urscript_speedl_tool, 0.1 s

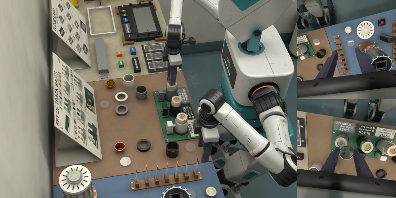R 99 1266 1284, 0 100 1, 18 1 -98, 44. L 187 1155 812, 0 100 0, 9 0 -100, 55. Base. Camera 1422, 0 74 68, 100 0 0

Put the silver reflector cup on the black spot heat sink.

speedl(in_tool([0.029, 0.216, 0.017, 0.00, 0.00, 0.00]), a=5) # right
rq_move(175) # right
speedl(in_tool([0.000, 0.000, 0.000, 0.00, 0.00, 0.00]), a=5) # left
rq_move(146) # left
set_base([0.000, 0.000, 0.00])
